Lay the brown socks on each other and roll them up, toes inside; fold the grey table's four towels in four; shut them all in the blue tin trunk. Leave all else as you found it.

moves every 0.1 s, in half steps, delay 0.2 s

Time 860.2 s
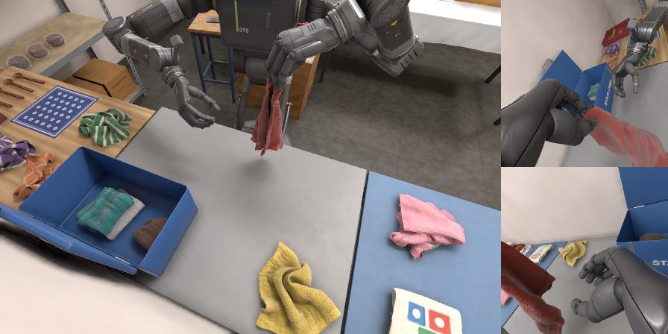C557 R470620381586547478475500403034t515522625i521571625m504572626r488572622l473574609e380610471 L514579367471596497595529512000t521457622i520439626m504444625r488448621l472445609e598588407

L491498508500534503500
L491498508501534502500e468490488
L492498509501534502500e465490487
L492498509501534502500
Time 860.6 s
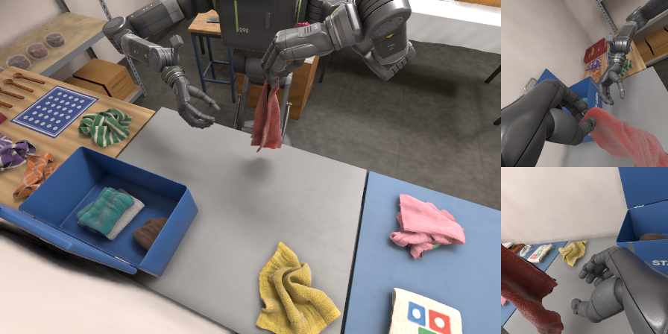C557 R470620380586547478475500403034t515522625i521571625m504572626r488572622l473574609e380610471 L512580369469595505594531486000t522457622i520439626m504444624r488448621l472445609e590589404

L492498509500534503500
L491498508500534503500
L491498508501534502500
L492500509500534500500
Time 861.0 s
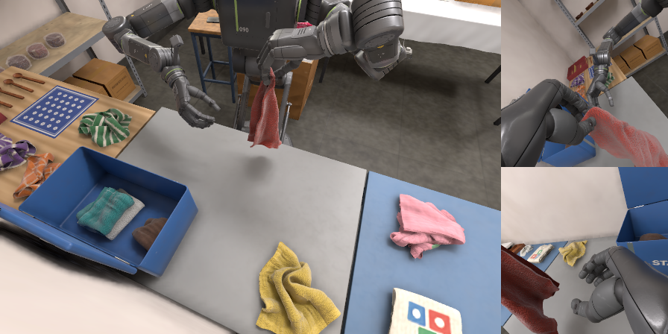C557 R470620381586547478475500403034t515522625i521571625m504572626r488572622l473574609e380610471 L510580370469594512588533467000t522457622i520439626m504444624r488448621l472445609e584588402

L492498509500532500500
L492498509501528502500
L495498507501522502500
L497498505498514501500
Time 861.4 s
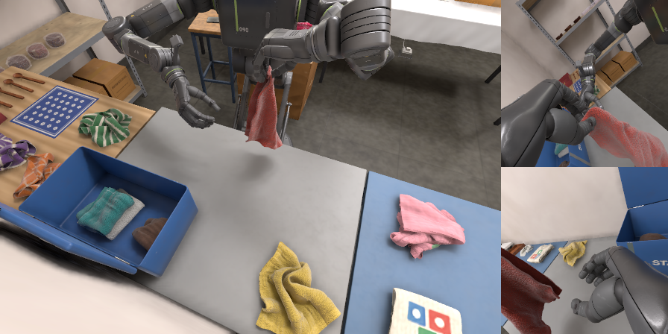C557 R470620381586547478475500403034t515522625i521571625m504572626r488572622l473574609e380610471 L509580372472594519578534447000t522457622i520439626m504445624r488448621l472445609e575586399

hold
L501498504500502500500
hold
L501498502
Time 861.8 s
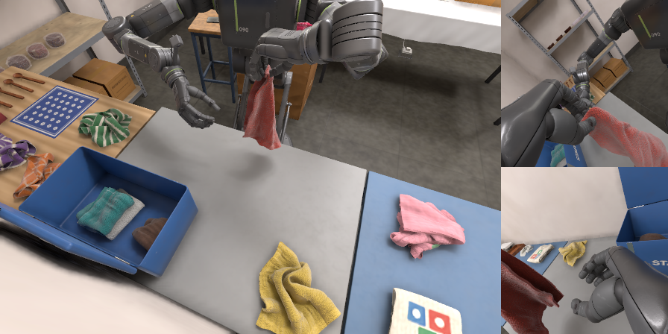C557 R469620381586547478475500403034t515522625i521571625m504572626r488572622l473574609e380610471 L508580372473594521573534441000t523457622i520439626m504445624r488448621l472445609e570584399

hold
hold
hold
hold
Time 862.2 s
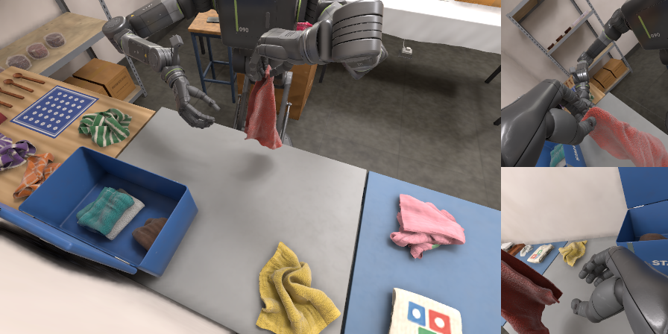C557 R469620381586547478475500403034t515522625i521571625m504572626r488572622l473574609e380610471 L508580372473594522573534441000t523457622i520439626m504445624r488448621l472445609e570584398

hold
hold
hold
hold
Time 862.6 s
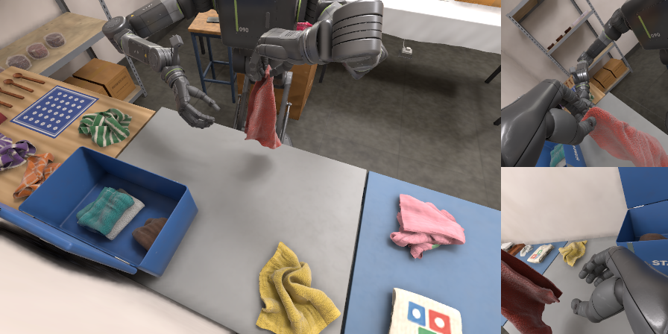C557 R469620381586547478475500403034t515522625i521571625m504572626r488572622l473574609e380610471 L508580372473594522573534441000t523457622i520439626m504445624r488448621l472445609e570584398

hold
hold
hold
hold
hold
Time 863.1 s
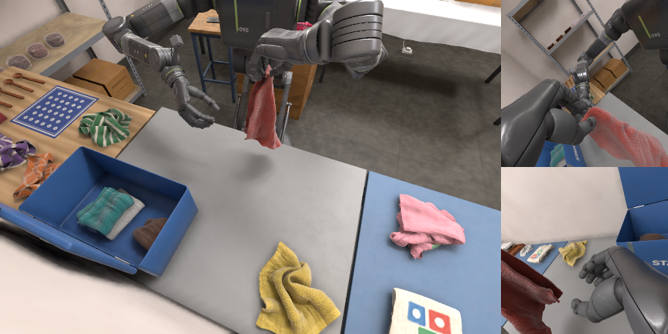C557 R469620381586547478475500403034t515522625i521571625m504572626r488572622l473574609e380610471 L508580372473594522573534441000t523457622i520439626m504445624r488448621l472445609e570584398

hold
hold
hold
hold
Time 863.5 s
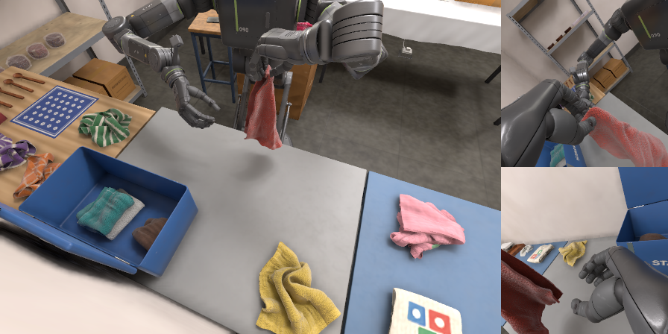C557 R469620381586547478475500403034t515522625i521571625m504572626r488572622l473574609e380610471 L508580372473594522573534441000t523457622i520439626m504445624r488448621l472445609e570584398

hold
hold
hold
R513502502500500497500
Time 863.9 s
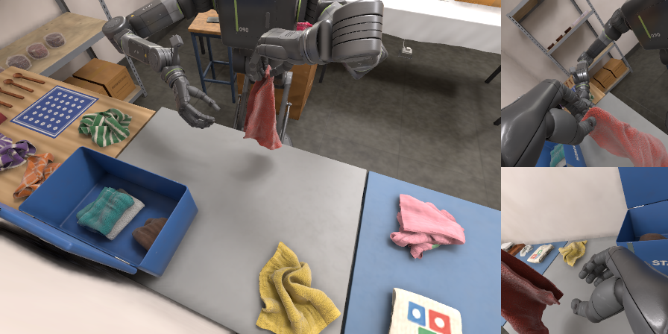C557 R469620381586547478475500403034t515522625i521571625m504572626r488572622l473574609e380610471 L508580372473594522573534441000t523457622i520439626m504445624r488448621l472445609e570584398

R525508505500502494500
R544516505498504489500
R556520504495506485500
R565522505495506485500
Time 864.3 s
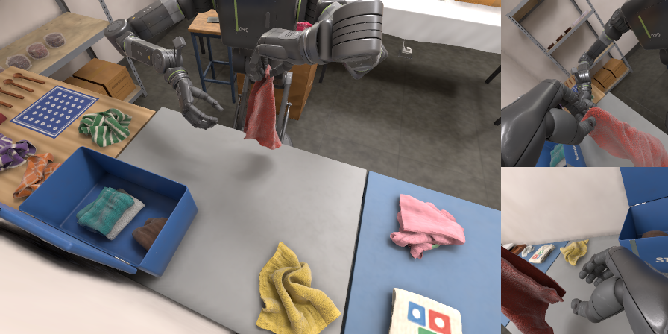C557 R473621381587545477474500403034t515522625i521571625m504572626r488572622l473574609e381612470 L508580372473594522573534441000t523457622i520439626m504445624r488448621l472445609e570584399

R562520502497504487500
R554518498498502491500
R543516495499502496500
R537512494
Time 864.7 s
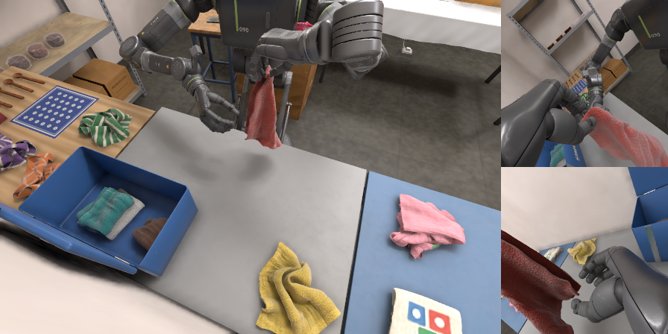C557 R486626381590535473471501404034t515522625i521571625m504572626r488572622l473574609e391628466 L508580372473594522573534441000t523457622i520439626m504445624r488448621l472445609e570584398

R535510491e527518479
R535512491e526514478
R533512493
R526508493
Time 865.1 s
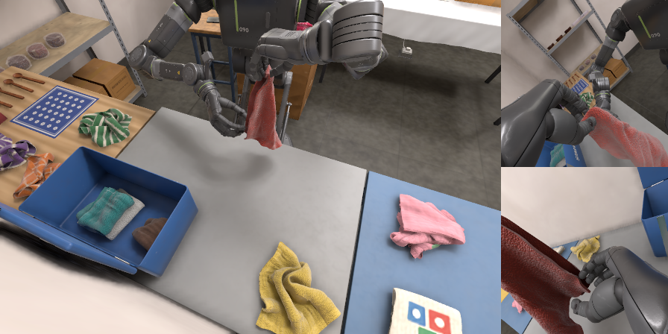C557 R493628379590534473471501404034t515522625i521571625m504572626r488572622l473574609e396632463 L508580372473594522573534441000t523457622i520439626m504445624r488448621l472445609e570584398

R519504497
hold
hold
R498498501
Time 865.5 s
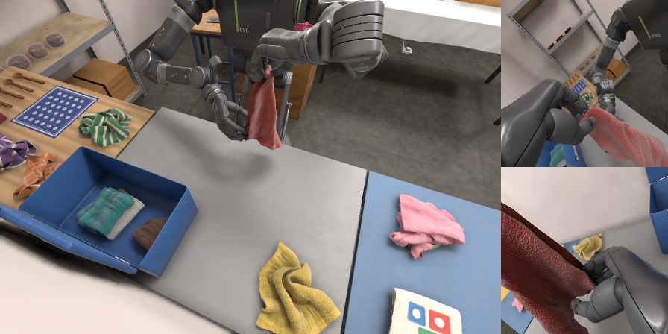C557 R498630378590534473471501404034t515522625i521571625m504572626r488572622l473574609e401634460 L508580372473594522573534441000t523457622i520439626m504445624r488448621l472445609e570584398

hold
hold
hold
hold
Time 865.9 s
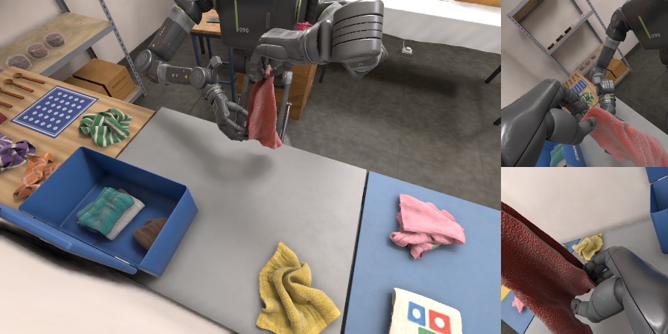C557 R498630378590534473471501404034t515522625i521571625m504572626r488572622l473574609e401634460 L508580372473594522573534441000t523457622i520439626m504445624r488448621l472445609e570584398

hold
R497498503
hold
hold
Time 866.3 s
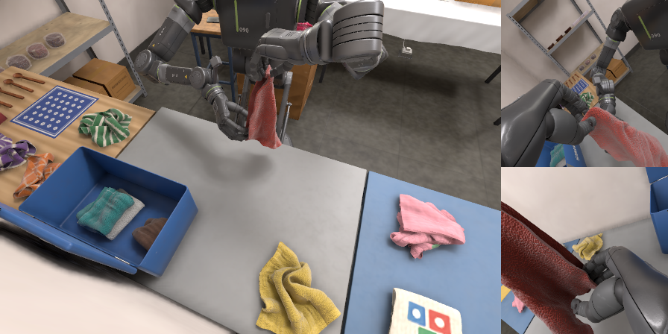C557 R498630378590534473471501404034t515522625i521571625m504572626r488572622l473574609e401634460 L508580372473594522573534441000t523457622i520439626m504445624r488448621l472445609e570584398

hold
hold
hold
hold
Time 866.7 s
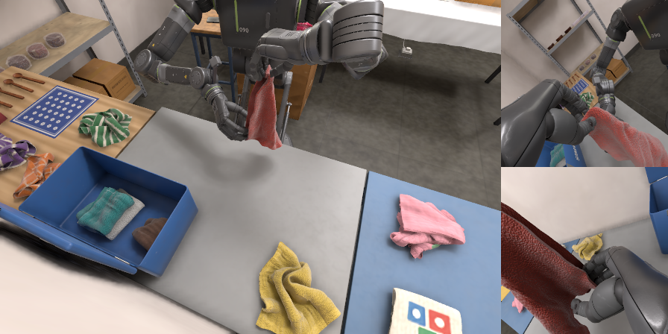C557 R497630378590534473471501404034t515522625i521571625m504572626r488572622l473574609e400634460 L508580372473594522573534441000t523457622i520439626m504445624r488448621l472445609e570584398

hold
hold
R500498500t500503500i500499500m500497500r500498500l500499500
R500498497t500506500i500495500m500494500r500495500l500496500
R499496496m500494500r500495500l500496500
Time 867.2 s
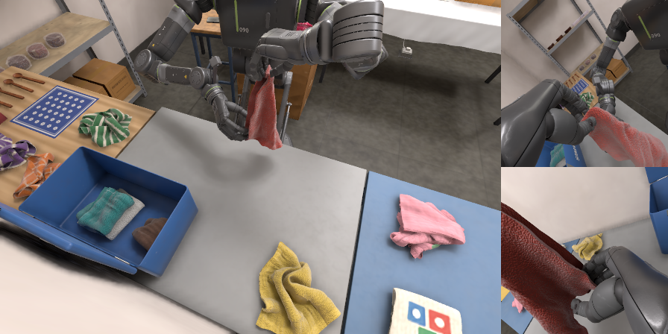C557 R497630378590534473471501404034t515523625i521571625m504572626r488572622l473574609e400634460 L508580372473594522573534441000t523457622i520439626m504445624r488448621l472445609e570584398

R497496497t500505500i500495500m500494500r500495500l500495500
R497498497t500505500i500495500m500494500r500495500l500495500
R497500497t500504500i500495500m500494499r500495500l500495500
R497498497t500505500i500495500m500494499r500495500l500495500
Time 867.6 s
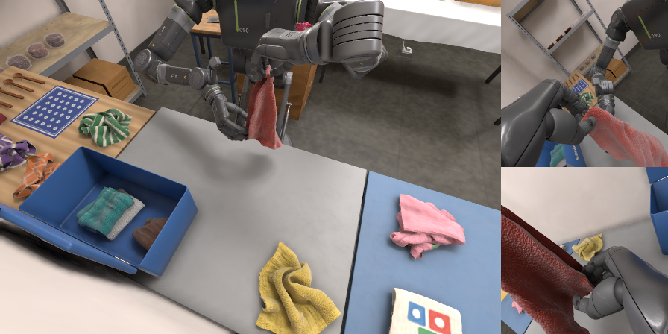C557 R497630376590534473471501404019t515530625i521565625m504563626r488564622l472568609e400634459 L508580372473594522573534441000t523457622i520439626m504445624r488448621l472445609e570584398

R499498496t500505500i500495500m500494500r500495500l500494500
R499498496t500505500i500495500m500495500r500495500l500494500
R499498498t500505500i500495500m500495500r500495500l500494500
Rt500505500i500495500m500495500r500495500l500494500
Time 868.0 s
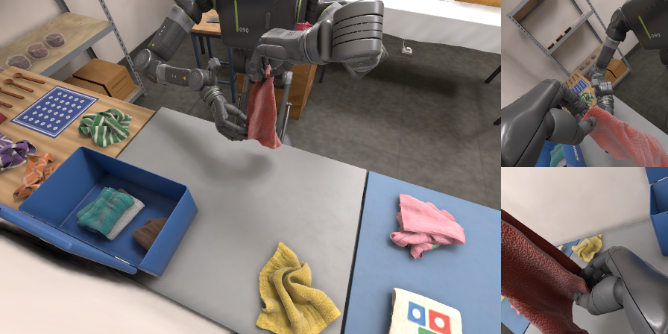C557 R497630375590534473471501404008t515535625i521559625m504556625r488559622l472561610e400633459 L508580372473594522573534441000t523457622i520439626m504445624r488448621l472445609e570584398

R498498501t500505500i500494500m500495500r500495500l500494500
Rt500507500i500494500m500494500r500495500l500494500
Rt500509499i500493498r500495500l501494500
Rt501509497m500496498r500495500
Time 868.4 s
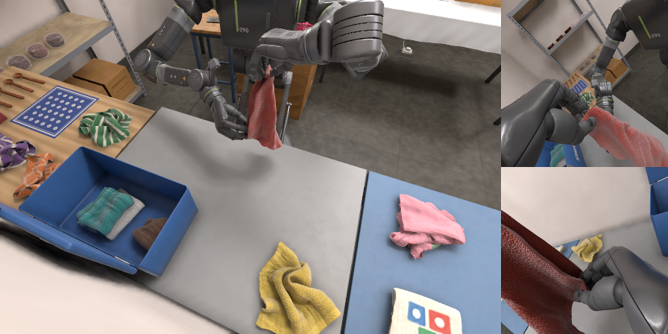C557 R496630375590534473471501404001t515537626i521555626m504552626r488552622l472554610e400633459 L508580372473594522573534441000t523457622i520439626m504445624r488448621l472445609e570584398

Rt502519493i499489496m501493496
Rt503526490i498486495m501491495
Rt503528489i498485494m501491495
Ri498485494
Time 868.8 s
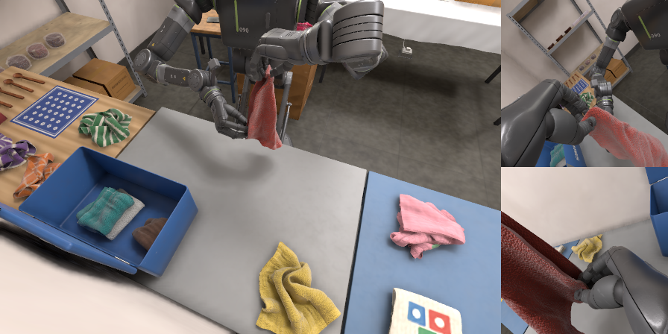C557 R496630375590534473471501404000t514539626i522553626m504550627r488547622l473549610e400633459 L508580372473594522573534441000t523457622i520439626m504445624r488448621l472445609e570584398

hold
hold
R497494503500500503500 L503498503500496500500
R494490505501500507500 L504498502500492500500
R489484509500500513500 L510498502500484497500
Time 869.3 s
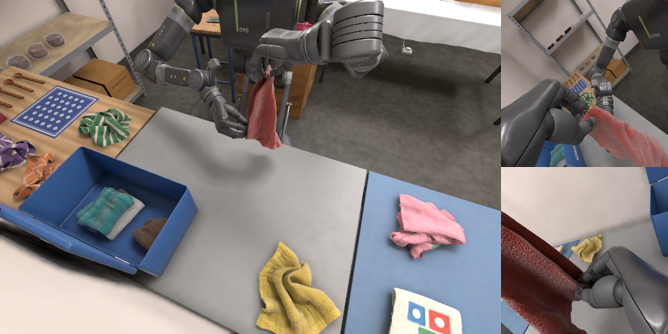C557 R496630375590535473471501404000t514539626i521552626m503550626r488547622l473549610e400633459 L508580372473594521574534442000t523457622i520439626m504445624r488448621l472445609e571585398

R486480512502500517500 L511498504500476497500
R485476513501500520500 L515498503500470497500e550510509
R482474513503500521500 L515498503500470497500e550510512
R482474513503500521500 L515498503500470497500e549508514
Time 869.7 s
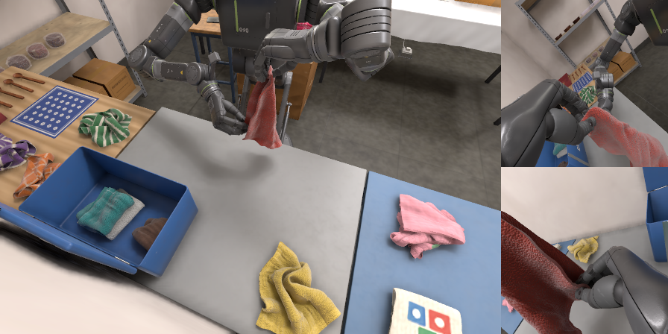C557 R494628376586543473471499404000t514539626i521552626m503550626r488547622l473549610e398629458 L510580372472594518581533451000t522457622i520439626m504444624r488448621l472445609e575586399

R482474513503500521500 L513500502500468497500
R483474514504500523500 L513502502500468497500
R483474514502498524500e488450486 L513502502500468497500
R485472513501498523500e488448486 L513502502502468496500
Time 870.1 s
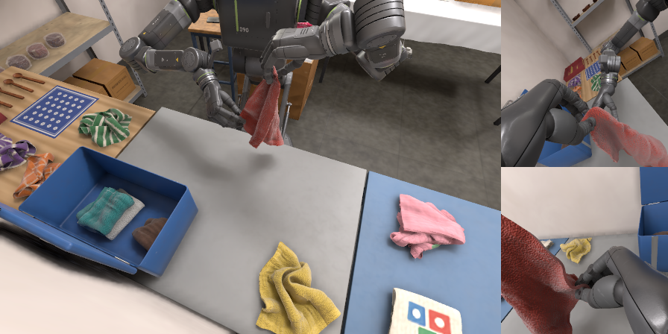C557 R490623378578556474471496404000t514539626i521552626m503550626r488547622l473549610e395620455 L513580372471595512590531470000t522457622i520439626m504444624r488448621l472445609e585588402

R484474512503500521500 L513502502502470496500
R484474512503500521500 L513502502500468497500
R485474513504500523500 L511502504500468497500
R485474513502500524500 L511504504500468497500
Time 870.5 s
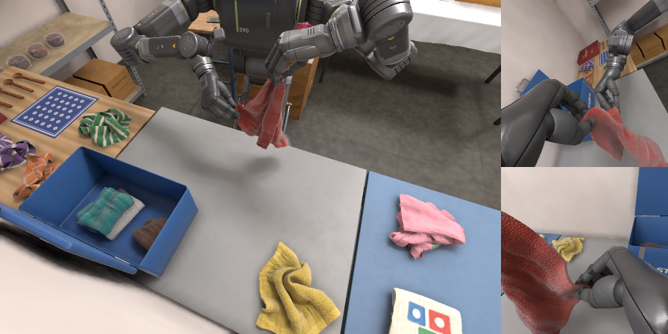C557 R486619381569568475472493404000t514539626i521552626m503550626r488547622l473549610e393610453 L516582371471596507595529491000t521457622i520439626m504444624r488448621l472445609e594590405

R488474513501500523500 L511506504500470497500
R486476512503500521500 L510508502500470497500
R486476512503500521500 L508508503502468496500e530492519
R488476510504500523500 L507508505502468496500
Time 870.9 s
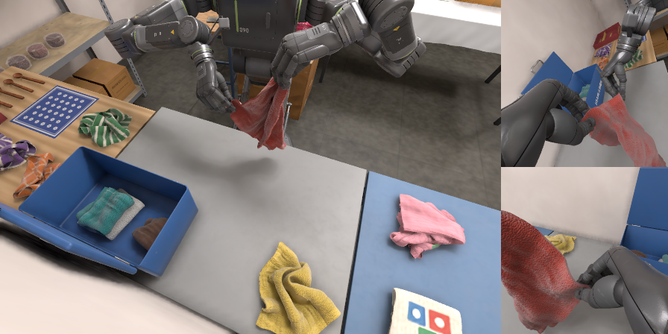C557 R483614383555580476474490404000t514540626i521552626m503550626r488547622l473549610e393600450 L518583371473596500595527515001t521457622i520439626m504444624r488448621l472445609e602591410

R489474512504500523500 L507508505499468496500
R489476512503500521500 L507512505499468496500
R488474510501500523500 L505512503500468497500
R491476511501498523500 L505512503500468497500
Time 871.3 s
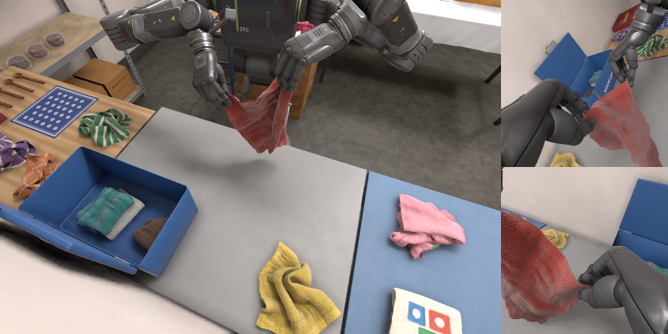C557 R480610385543587478475488404000t514540626i521552626m503550626r488547622l473549610e394594448 L520585371476597495591524534001t520457622i520439626m504443625r488448621l472445609e607589413

R492476509503500521500 L504512505500470497500
R492476509504500523500 L504514505499470496500
R492474509504500523500 L502514506500468494500
R494474511503500521500 L502516506502468496500
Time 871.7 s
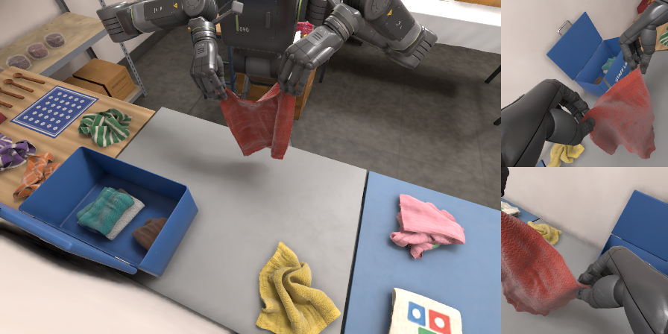C557 R478606386530593479477486404000t514540626i521552626m503550626r488547622l473549610e396587446 L521589371479597491582522553001t520457622i520439626m504443625r488448621l472445609e610589416

R494476511503500521500 L500516506500468497500
R495476510501500523500e519458491 L500516506500468497500
R495476510501500523500 L498516507499468496500
R497478508503500521500 L500516506500470494500e496490495
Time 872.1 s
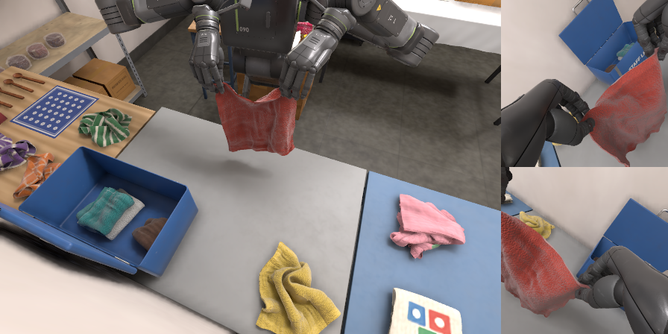C557 R476602388514597481480485403000t514540626i521553626m503550626r488547622l473549610e400580444 L522592372485598487568520570001t519457622i520439626m504443625r488448621l472445609e611588417

R497478508503500519500 L497516505502474496500
R497484508502500514500 L498512504500480497500
R497488505501500510500 L497506505499486498500
L498500504
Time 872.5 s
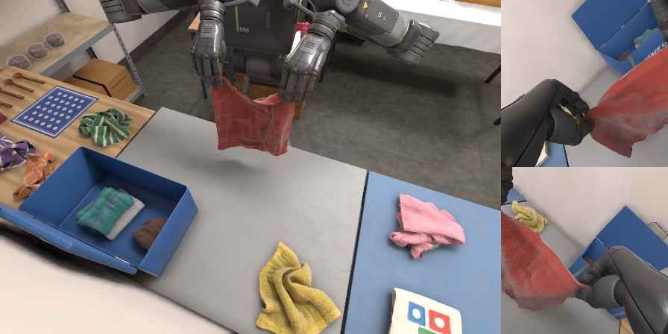C557 R475598389500599483482483403000t514540626i521553626m503550626r488547622l473549610e404572442 L522596372490598485553518583001t519457622i520439626m504443625r488448621l472445609e610587416

hold
hold
hold
hold
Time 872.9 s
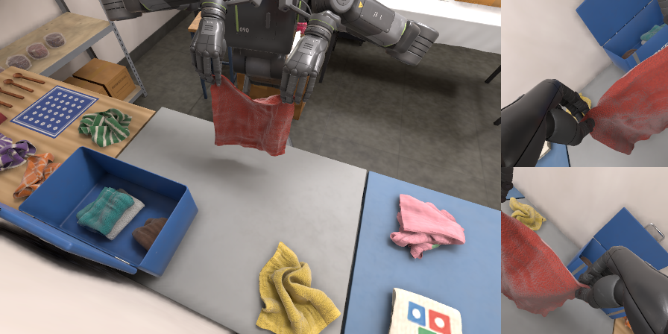C557 R475597390497599483483483403000t514540625i521553626m503550626r488547622l473549610e405570442 L522597372491598484549518585001t519457622i520439626m504443625r488448621l472445609e609586415

L495498504
hold
hold
hold
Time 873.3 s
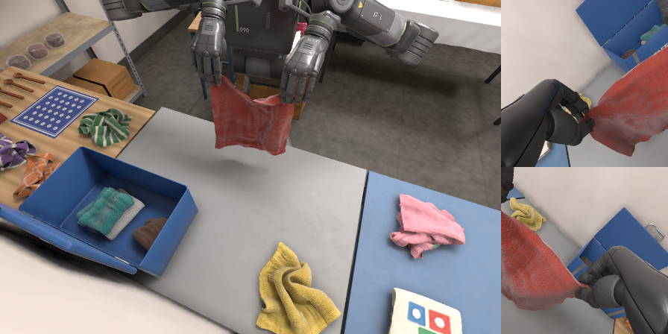C557 R475597390497599483483483403000t514540625i521553626m503550626r488547622l473549610e405570442 L522597373491598484550518585001t519457622i520439626m504443625r488448621l472445609e609586415

hold
hold
hold
hold
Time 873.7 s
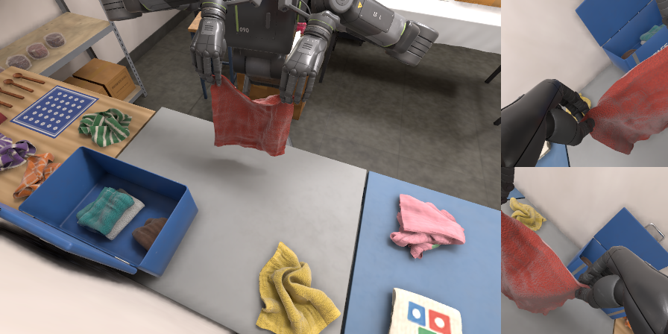C557 R475597390497599483483483403000t514540625i521553626m503550626r488547622l473549610e405570442 L522597373491598484550518585001t519457622i520439626m504443625r488448621l472445609e609586415

hold
hold
hold
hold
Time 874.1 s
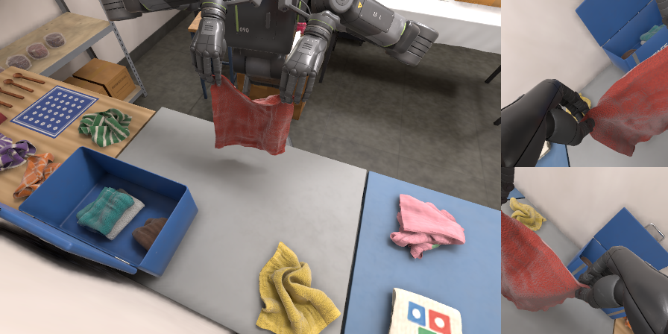C557 R475597390497599483483483403000t514540625i521553626m503550626r488547622l473549610e405570442 L522597373491598484550518585001t519457622i520439626m504443625r488448621l472445609e609586415

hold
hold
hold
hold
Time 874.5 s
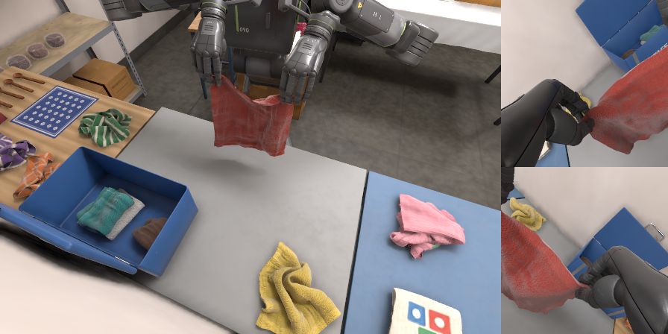C557 R475597390497599483483483403000t514540625i521553626m503550626r488547622l473549610e405570442 L522597373491598484550518585001t519457622i520439626m504443625r488448621l472445609e609586415

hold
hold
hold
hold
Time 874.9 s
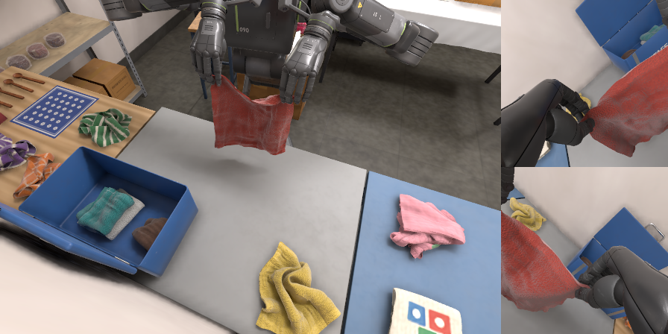C557 R475597390497599483483483403000t514540625i521553626m503550626r488547622l473549610e405570442 L522597373491598484550518585001t519457622i520439626m504443625r488448621l472445609e609586415

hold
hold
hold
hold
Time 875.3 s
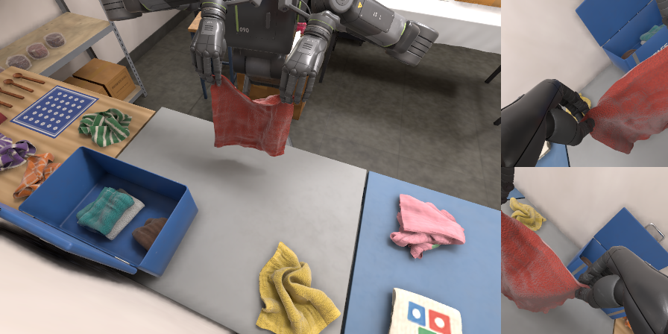C557 R475597390497599483483483403000t514540625i521553626m503550626r488547622l473549610e405570442 L522597373491598484550518585001t519457622i520439626m504443625r488448621l472445609e609586415

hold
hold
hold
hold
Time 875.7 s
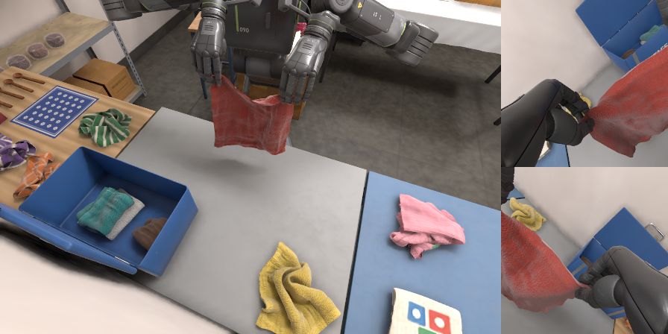C557 R475597390497599483483483403000t514540625i521553626m503550626r488547622l473549610e405570442 L522597373491598484550518585001t519457622i520439626m504443625r488448621l472445609e609586415

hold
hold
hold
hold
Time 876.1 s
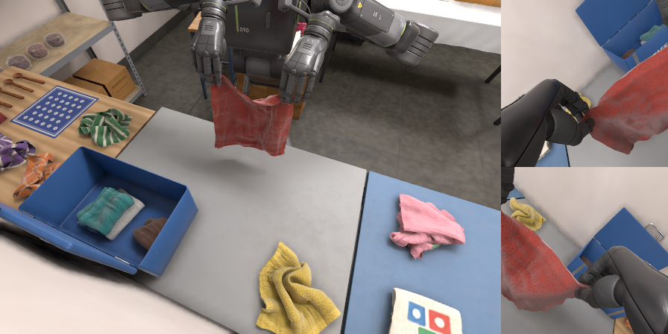C557 R475597390497599483483483403000t514540625i521553626m503550626r488547622l473549610e405570442 L522597373491598484550518585001t519457622i520439626m504443625r488448621l472445609e609586415

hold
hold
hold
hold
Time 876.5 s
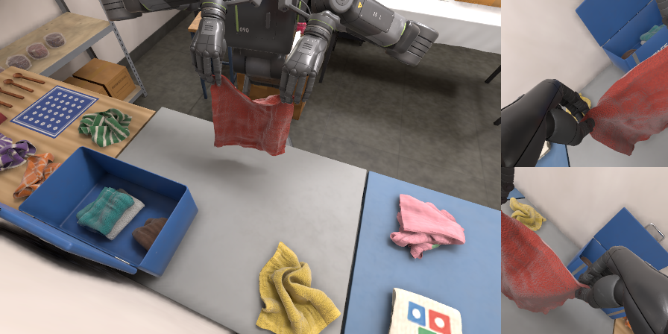C557 R475597390497599483483483403000t514540625i521553626m503550626r488547622l473549610e405570442 L522597373491598484550518585001t519457622i520439626m504443625r488448621l472445609e609586415

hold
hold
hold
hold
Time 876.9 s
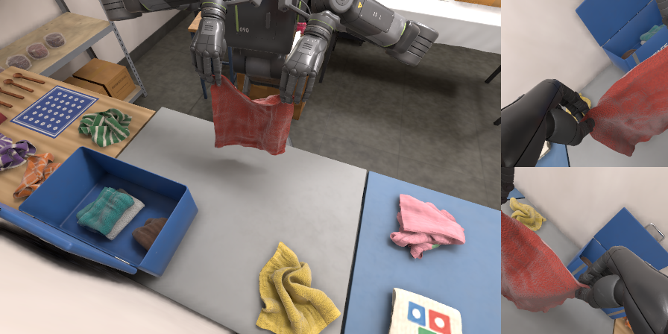C557 R475597390497599483483483403000t514540625i521553626m503550626r488547622l473549610e405570442 L522597373491598484550518585001t519457622i520439626m504443625r488448621l472445609e609586415

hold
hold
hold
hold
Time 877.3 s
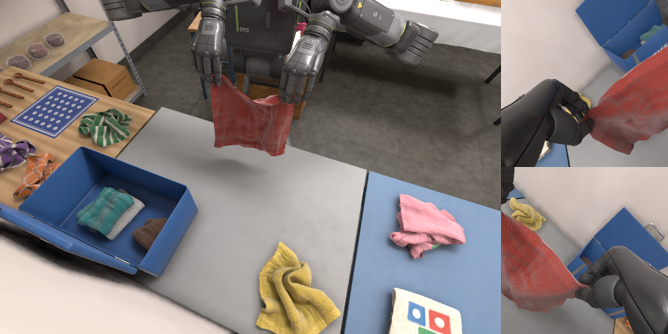C557 R475597390497599483483483403000t514540625i521553626m503550626r488547622l473549610e405570442 L522597373491598484550518585001t519457622i520439626m504443625r488448621l472445609e609586415

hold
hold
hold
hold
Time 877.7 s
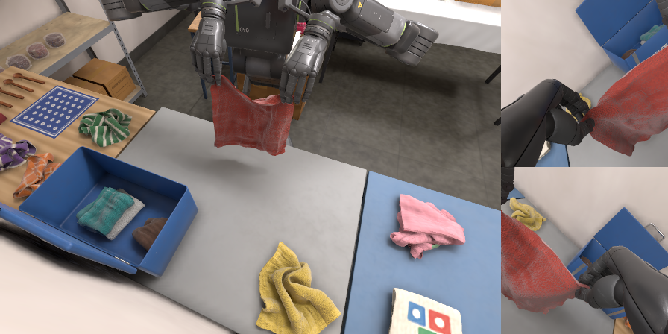C557 R475597390497599483483483403000t514540625i521553626m503550626r488547622l473549610e405570442 L522597373491598484550518585001t519457622i520439626m504443625r488448621l472445609e609586415

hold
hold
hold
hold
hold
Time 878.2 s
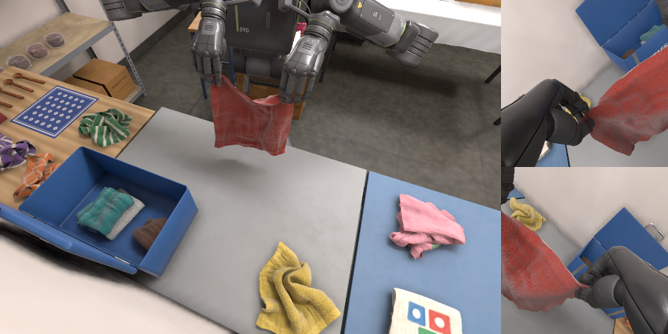C557 R475597390497599483483483403000t514540625i521553626m503550626r488547622l473549610e405570442 L522597373491598484550518585001t519457622i520439626m504443625r488448621l472445609e609586415

R498500504 L498500504
R495500507 L498502504
R492502509 L498506507
R492504512 L498506510
R490506513 L499508511
R490506513 L499510511
